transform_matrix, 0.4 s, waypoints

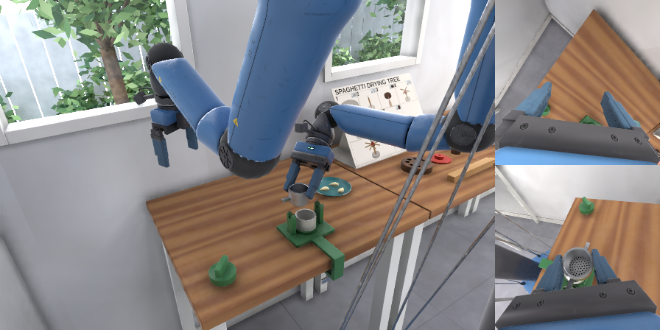R 355 -31 122, -16 72 -67, 98 22 0, 53. L 573 171 231, 10 -2 -99, 28 -96 5, 94. Camera -106 493 532, 71 -56 -43, -65 -76 -7
right matrix: -0.147 0.976 -0.163 0.355 0.654 0.219 0.724 -0.031 0.742 0.000 -0.670 0.122; gripper: 0.053
left matrix: 0.955 0.279 0.104 0.573 0.283 -0.959 -0.024 0.171 0.093 0.053 -0.994 0.231; gripper: 0.094

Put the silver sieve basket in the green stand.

right matrix: -0.214 0.945 -0.247 0.337 0.630 0.327 0.705 -0.037 0.747 -0.005 -0.665 0.103; gripper: 0.040
